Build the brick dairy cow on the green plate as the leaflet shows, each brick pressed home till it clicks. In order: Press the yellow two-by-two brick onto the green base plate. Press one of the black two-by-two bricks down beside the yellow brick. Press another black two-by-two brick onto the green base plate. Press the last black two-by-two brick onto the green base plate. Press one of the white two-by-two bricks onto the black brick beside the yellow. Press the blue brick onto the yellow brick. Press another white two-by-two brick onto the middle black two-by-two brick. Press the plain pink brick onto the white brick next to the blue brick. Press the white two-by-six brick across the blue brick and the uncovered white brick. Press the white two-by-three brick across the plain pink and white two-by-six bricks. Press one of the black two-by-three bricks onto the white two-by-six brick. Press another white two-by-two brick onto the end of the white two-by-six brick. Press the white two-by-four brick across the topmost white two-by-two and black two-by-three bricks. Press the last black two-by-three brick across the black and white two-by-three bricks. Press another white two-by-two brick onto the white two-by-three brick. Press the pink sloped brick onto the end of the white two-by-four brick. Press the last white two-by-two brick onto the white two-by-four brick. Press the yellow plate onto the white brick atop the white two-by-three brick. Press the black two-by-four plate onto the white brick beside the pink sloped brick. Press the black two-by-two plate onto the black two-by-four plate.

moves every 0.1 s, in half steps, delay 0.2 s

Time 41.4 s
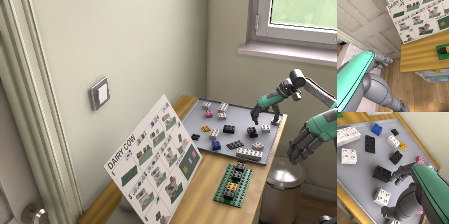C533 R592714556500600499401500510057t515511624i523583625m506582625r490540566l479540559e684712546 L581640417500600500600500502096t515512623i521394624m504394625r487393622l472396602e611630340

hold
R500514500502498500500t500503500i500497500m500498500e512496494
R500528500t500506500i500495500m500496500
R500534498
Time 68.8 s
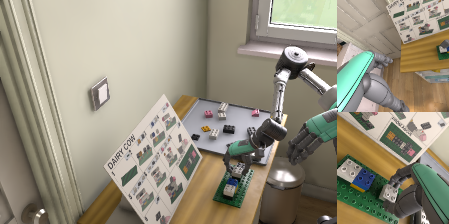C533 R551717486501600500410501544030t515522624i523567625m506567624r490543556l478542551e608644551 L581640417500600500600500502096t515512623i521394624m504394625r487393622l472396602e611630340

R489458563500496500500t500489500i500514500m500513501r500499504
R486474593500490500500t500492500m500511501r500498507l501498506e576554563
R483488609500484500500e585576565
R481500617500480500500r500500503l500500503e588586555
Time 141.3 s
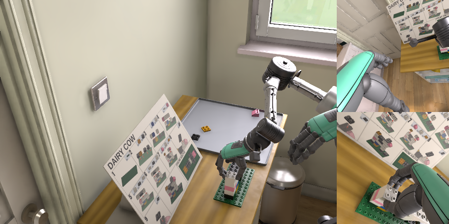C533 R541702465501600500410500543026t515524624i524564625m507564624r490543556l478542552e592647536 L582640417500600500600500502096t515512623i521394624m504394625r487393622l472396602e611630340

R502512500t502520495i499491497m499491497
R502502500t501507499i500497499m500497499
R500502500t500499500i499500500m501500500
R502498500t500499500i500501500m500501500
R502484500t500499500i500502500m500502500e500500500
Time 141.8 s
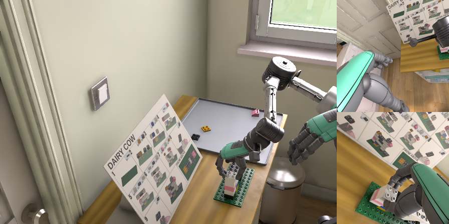C533 R541702465501600500410501543027t515523624i523565625m506565625r490543556l478542551e592647536 L581640417500600500600500502096t515512623i521394624m504394625r487393622l472396602e611630340

R503464505t500498500i500502500m500502500e505494503
R509446525500496502500t500495500i500507500m500507500r500499501l500500501e522490521
R517444551500490500500t500490500i500513500m500513500r500500503l500499503
R524464582500478500500t500491500i500513500m500513500r500498506l501497504
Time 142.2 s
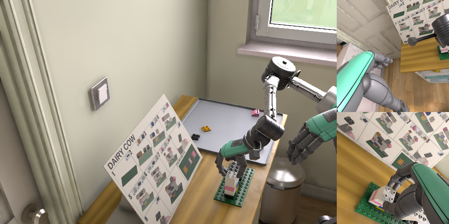C533 R541699466502600501409501542031t515521624i523567625m507567625r490543556l478542551e592646536 L581640417500600500600500502096t515512623i521394624m504394625r487393622l472396602e611629340

R530490601500470500500t500495500r500499504l501499504
R532508602500464500500
R530512591502462500500r500500502l500500502
R528514584502460500500
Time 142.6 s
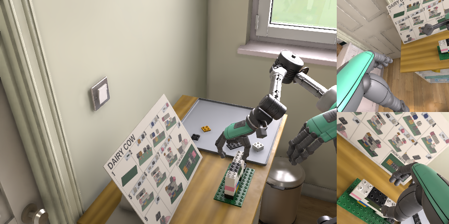C533 R546691480501600501405501530055t515511624i523581625m507581625r490541561l478539555e605648550 L581640417500600500600500502096t515512623i521394624m504394625r487393622l472396602e611630340

R528514583500458500500r500500502l500500502
R530514585500458500500r500500502l501500502
R530514585500460500500r500500502
R530516583502460500500l501500501
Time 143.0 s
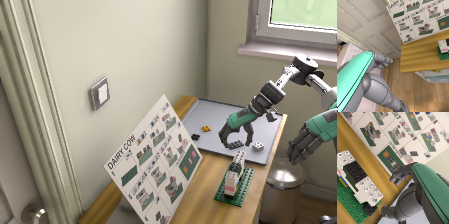C533 R552694497501600501400501502056t515511624i523582625m507582625r490541563l478540557e626660565 L581640417500600500600500502096t515512623i521394624m504394625r487393622l472396602e611630340

R530516583500460500500r500499501l500500501
R530514583500458500500e580546502
R530514583500458500500e569536495
R532514581502458499500e559528495
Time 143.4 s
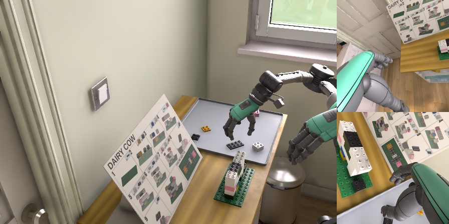C533 R558697514500600501403500474056t515511624i523582625m507582625r490541565l479540559e646673570 L581640417500600500600500502096t515512623i521394624m504394625r487393622l472396602e611630340

R532514581502460499500e546524494
R532516581502458499500
R532514581500458500500
R532512581500458500500
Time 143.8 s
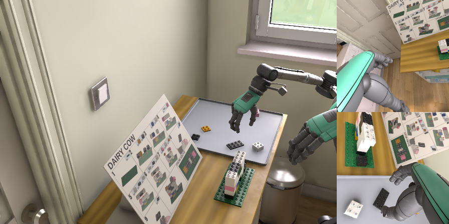C533 R565700531500600501415501448056t515511624i523582625m507582625r490540566l478539559e659680568 L581640417500600500600500502096t515512623i521394624m504394625r487393622l472396602e611630340

R535514580500460500500
R535514580500458500500
R533514580502458500500
R533514580502458499500
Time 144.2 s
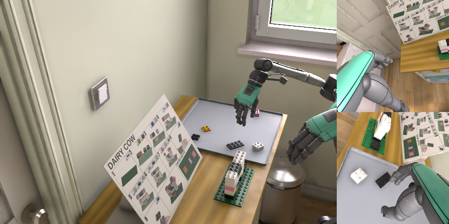C533 R571703547500600500433500426056t515511624i523582625m507582625r490540566l478539559e663683567 L581640417500600500600500502096t515512623i521394624m504394625r487393622l472396602e610630340

R535516580502460499500e485486505
R538516585500460498500e485484505
R541518590502462499500e483486504
R543524590502468499500e483490504
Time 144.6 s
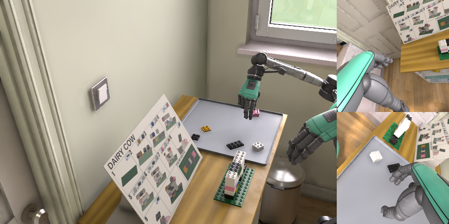C533 R578706563500600500457500410056t515511624i523582625m507582625r490540566l478539559e662683568 L581640417500600500600500502096t515512623i521394624m504394625r487393622l472396602e611630340

R538524583502478500500e487492503
R529528562502488499500e491494502
R518526537e498494501
R507518516e500498500
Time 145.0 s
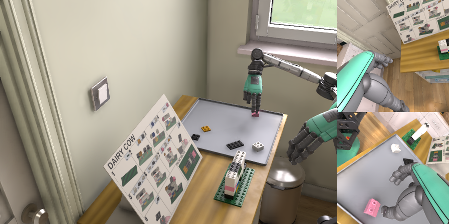C533 R587710581500600500478500402056t515511624i523582625m507582625r490540566l478539559e659681568 L581640417500600500600500502096t515512623i521394624m504394625r487393622l472396602e611630340

hold
R500500500500500500500
hold
hold
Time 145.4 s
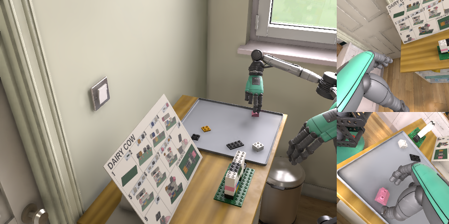C533 R589714586500600501480501402056t515511624i523582625m507582625r490540566l478539559e658681568 L581640417500600500600500502096t515512623i521394624m504394625r487393622l472396602e611630340

R500514500t500503500i501497500m500498500
R502528499501498502500t500505500i501495500m500495500
R502534499t500505500i500495500
R502526500t500505500i500495500m500495500
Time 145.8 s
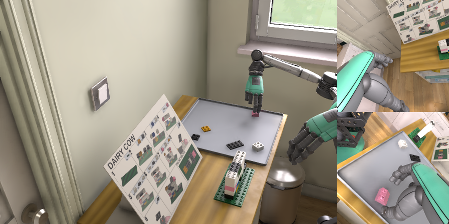C533 R589715586500600500480500402055t515512624i523581625m507582625r490540566l478539559e659681568 L581640417500600500600500502096t515512623i521394624m504394625r487393622l472396602e611630340

R500514500t500504500i500496500m500495500
R500504500t500504500i500496500m500496500
R500500500t500504500i500496500m500496500
Rt500504500i500496500m500496500
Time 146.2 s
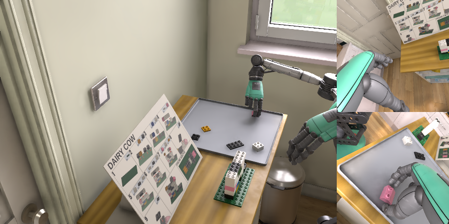C533 R589720586499600501481501402042t515518624i524575625m507575625r490540566l478539559e660682568 L581640417500600500600500502096t515512623i521394624m504394625r487393622l472396602e611630340

Rt500504500i500496500m500496500
R500496500t500504500i500496500m500496500
R500482500t500504500i500496500m500496500
R497464495500502500500t500499500i500496500m500496500
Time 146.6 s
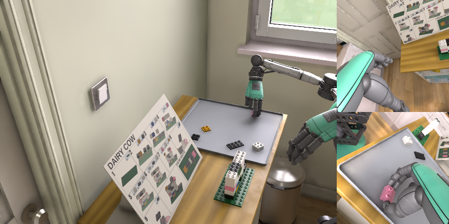C533 R589720586499600501481501402032t515522624i524570625m507570625r490540566l478539559e660682568 L581640417500600500600500502096t515512623i521394624m504394625r487393622l472396602e611630340

R485446478500508500500t500502500i499500500m499500500
R471438458500514500500t500507498i499499499m499499499r500500499l501500499
R462446444500524500500t501513497i499497499m500498499r500500497l501500497
R459460439500534500500t501512497i500495499m500495498e511500498
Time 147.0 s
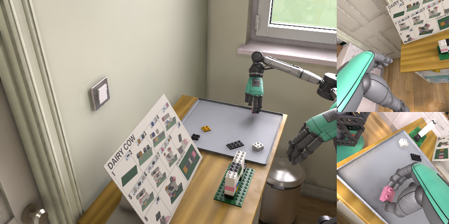C533 R588714585499600501479501402030t515522625i524567625m507567625r490540566l478539559e659682568 L581640417500600500600500502096t515512623i521394624m504394625r487393622l472396602e611630340

R461474440498540500500t501510498i500494499r500500497l501500497
R464480442498540501500m500494498r500500497
R466484443498540501500l500500498
R468484443500540500500r500500497l500500498
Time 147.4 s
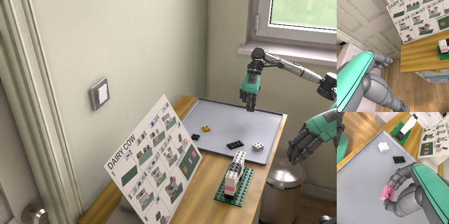C533 R580705573500600501459501409027t515526624i524568625m506568625r490540563l479540556e660682568 L581640417500600500600500502096t515512623i521394624m504394625r487393622l472396602e611630340

R470484442500540500500
R470484442500540500500r500501497l500501498
R470484442498538501500
R473484440498538501500e502492500
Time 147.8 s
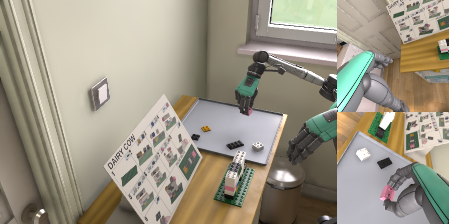C533 R573702561500600501435501424027t515525624i524567625m507567625r490540559l479540554e663683567 L581640417500600500600500502096t515512623i521394624m504394625r487393622l472396602e611630340

R475486441500540500500r500501499l500501499
R475486439500540500500
R475484439500540502500
R478484437500540502500r500501499l500501499
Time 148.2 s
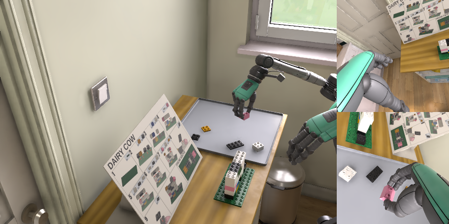C533 R567699549500600501417501445027t515525624i524567625m507567625r490541557l478541552e663682567 L581640417500600500600500502096t515512623i521394624m504394625r487393622l472396602e611630340

R480484438498540500500
R480484436498540500500
R480484436498540500500
R482484436500540500500
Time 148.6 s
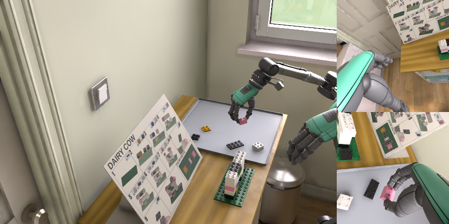C533 R563696537500600501405501470027t515525624i524567625m507567625r490542556l478542551e659680568 L581640417500600500600500502096t515512623i521394624m504394625r487393622l472396602e611630340

R484482437500540502500
R486484435500540502500
R487484433498538500500
R487486433498538500500
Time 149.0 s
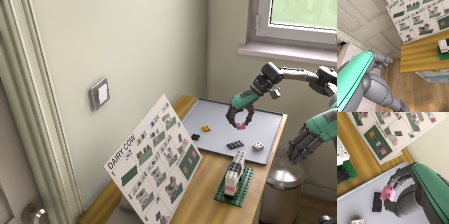C533 R559693524500600501400500497027t515525624i524567625m507567625r490542556l478542551e649674570 L581640417500600500600500502096t515512623i521394624m504394625r487393622l472396602e611630340

R488484429498540500500
R490486422498538500500
R491494416500532500500
R491506416500524500500
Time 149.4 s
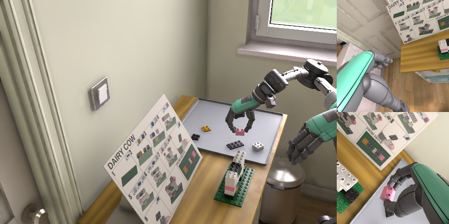C533 R556690510500600500403500524027t515525624i524567625m507567625r490542556l478542551e634664568 L581640417500600500600500502096t515512623i521394624m504394625r487393622l472396602e611630340

R495520441500516500500
R499528471
R501522494
hold
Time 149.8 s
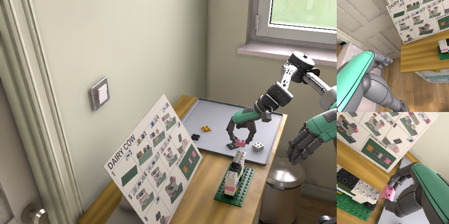C533 R554691495500600501409500542027t515525624i524567625m507567625r490542556l478542551e617654560 L581640417500600500600500502096t515512623i521394624m504394625r487393622l472396602e611630340

hold
hold
hold
hold
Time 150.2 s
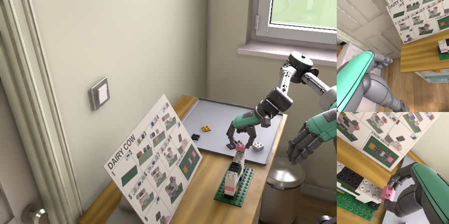C533 R555694494500600501409500542027t515525624i524567625m507567625r490542556l478542551e616654560 L581640417500600500600500502096t515512623i521394624m504394625r487393622l472396602e611630340

R501500494502502500500
R505502489506502501500
R505504489506502501500
R501504496e497486493
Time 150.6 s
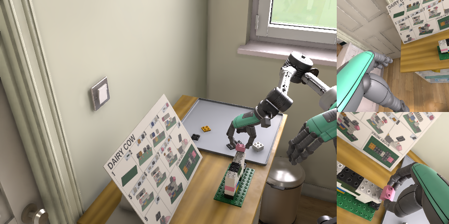C533 R555694494500600501410500543027t515525624i524567625m507567625r490542556l478542551e616654559 L581640417500600500600500502096t515512623i521394624m504394625r487393622l472396602e611630340

R500506500e502492499
R500506500
hold
hold
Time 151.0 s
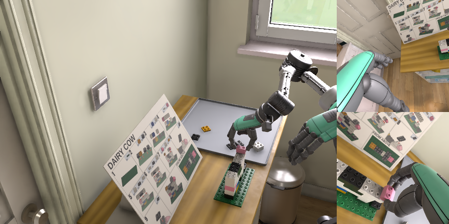C533 R555695493500600503410498543027t515525624i524567625m507567625r490542556l478542551e615651558 L581640417500600500600500502096t515512623i521394624m504394625r487393622l472396602e611630340

hold
R500498500
R500496500
hold
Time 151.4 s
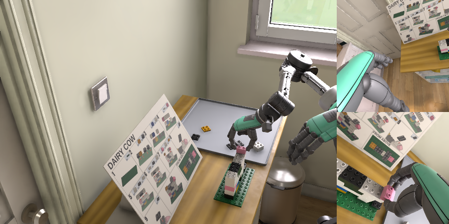C533 R555695493500600503410498543027t515525624i524567625m507567625r490542556l478542551e615652558 L581640417500600500600500502096t515512623i521394624m504394625r487393622l472396602e611630340

R501498502
R501502502
R502506500
R500506500
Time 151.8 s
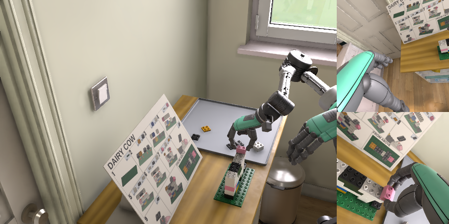C533 R555695493500600503410498543027t515525624i524567625m507567625r490542556l478542551e615651558 L581640417500600500600500502096t515512623i521394624m504394625r487393622l472396602e611630340

hold
hold
R500506500t502514497i498492498m499493498r499501500
R500512500t502515497i498491498
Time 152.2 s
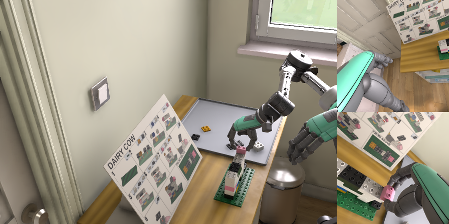C533 R555695493500600503410498543027t515525624i524567625m507567625r490542556l478542551e615652558 L581640417500600500600500502096t515512623i521394624m504394625r487393622l472396602e611630340

R500514500t502516496m500492497
R500514500t502517496m500493498
hold
hold
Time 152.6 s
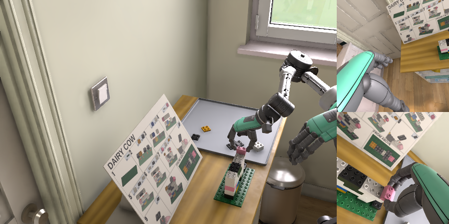C533 R555696493499600503410498543026t515525624i523566625m506566624r490543556l478542551e615652558 L582640417500600500600500502096t515512623i521394624m504394625r487393622l472396602e611630340

hold
R500516500t503525492i499488496m500489496
R500518500t504531489i499485495m500486495
R502520500
R500520500t504531489i498485495m499486495
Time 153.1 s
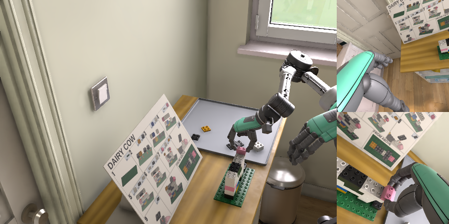C533 R555697493499600503410498543026t515525624i523566625m506566624r490543556l478542551e615652558 L582640417500600500600500502096t515512623i521394624m504394625r487393622l472396602e611630340

R500520500500500498500i498485496
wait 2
R500510500t502516496i499492498m500493498
R500502500t500499500i500500499m500499500
R500502500i500501500m500501500
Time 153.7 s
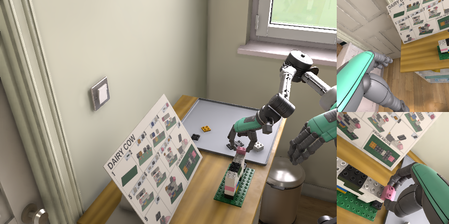C533 R555697493499600504410497544025t515526624i524566625m506566624r490543556l478542551e615652558 L582640417500600500600500502096t515512623i521394624m504394625r487393622l472396602e611630340

R500500500t500499500i500501500m500501500
R502486500t500499500i500502500m500502500
R501470504500498500500t500498500i500503500m500503500
R500466525500492500500t500492500i500508500m500509500r500498503l501498502
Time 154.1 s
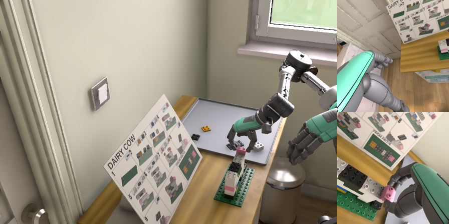C533 R555697493500600504410498544030t515523624i524568625m506568625r490543556l478542551e615652558 L581640417500600500600500502096t515512623i521394624m504394625r487393622l472396602e611630340

R503476550500482500500t500488500i500513500m500513500r500497504l500499502
R506492563498472500500r500498506l500499504
R510506562498466500500r500500505l500499503
R514514557498464500500r500499503l501498504
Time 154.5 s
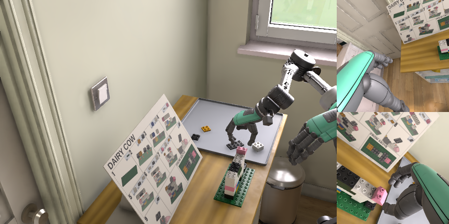C533 R555691497500600504408498538046t514516624i524577625m506577625r490541559l478541552e620653561 L581640417500600500600500502096t515512623i521394624m504394625r487393622l472396602e611630340

R518518554500464500500t501500500r500500502l501499503
R523518551500462500500r500500502l501499503
R528520548500462500500
R533522545498462500500r500500502l500500502e578558502
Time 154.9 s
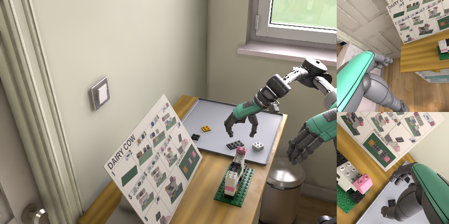C533 R558693509499600502401499514057t515511624i524582625m506582625r490540564l478539557e637666568 L581640417500600500600500502096t515512623i521394624m504394625r487393622l472396602e611630340

R538524542499464498500e579552498
R540526538500464498500
R540528532500462498500
R539530526500462500500
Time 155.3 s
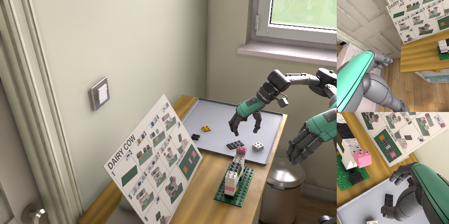C533 R564697518499600500401499488056t515511624i524582625m506582625r490540566l478539559e653678569 L581640417500600500600500502096t515512623i521394624m504394625r487393622l472396602e611630340

R540534524500462500500
R539544519500464498500
R535550516500468498500
R524548510500480498500
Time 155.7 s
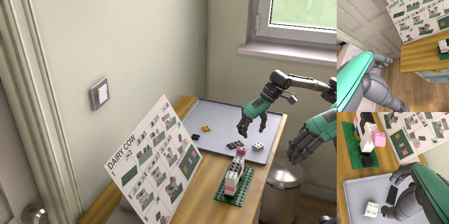C533 R572704524499600500407499462056t515511624i524582625m506582625r490540566l478539560e666687566 L581640417500600500600500502096t515512623i521394624m504394625r487393622l472396602e611630340

R513538505500490498500
R504522501
R500508500
hold
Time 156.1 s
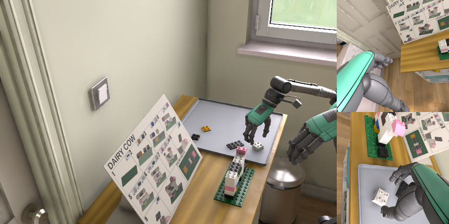C533 R578713526500600500414500448056t515511624i524582625m506582625r490540566l478539560e673692562 L581640417500600500600500502096t515512623i521394624m504394625r487393622l472396602e611630340

hold
R502516500t500505500i500495500m500496500
R502530500
R502536499t500505500i500495500m500496500
R502528499500500502500t500504500i500495500m500496500e514500493
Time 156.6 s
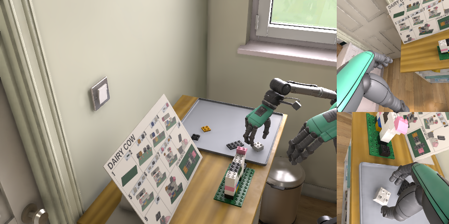C533 R578715526501600500415501448054t515512624i524581625m506581625r490540566l478539560e673693562 L581640417500600500600500502096t515512623i521394624m504394625r487393622l472396602e611630340

R502516500t500504500m500496500e509494496
Rt500503500i500496500m500496500e504494499
Rt500504500i500496500m500496500
Ri500496500m500496500
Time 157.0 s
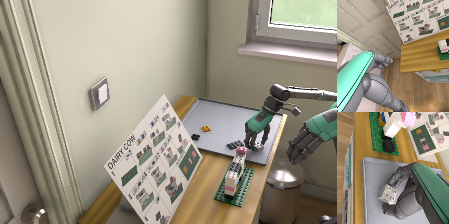C533 R578721526500600500415500448042t515518624i524574625m506576625r490540566l478539560e676693561 L581640417500600500600500502096t515512623i521394624m504394625r487393622l472396602e611629340

Rt499504500i500496500m500496500
R500496500t499504500i500497500m500496500
R500482500t500504500i500496500m500496500
R498462500500502500500t500504500m500496500
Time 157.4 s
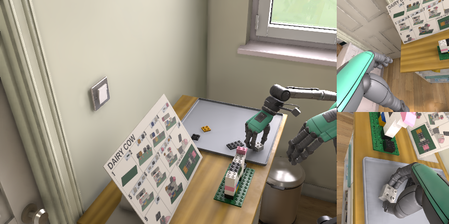C533 R578721526500600500415500448033t515522624i524569625m506571625r490540566l478539560e676693561 L581640417500600500600500502096t515512623i521394624m504394625r487393622l472396602e611630340

R497436497500508500500t500501500i500501500m500501500
R493416494498516500500t501506499i500499500m500499500r500500499l501500499
R488408489500526500500t501511498i499497499m500497499r500500497l501500497
R481412483500534500500t501511497i499495498m500495498
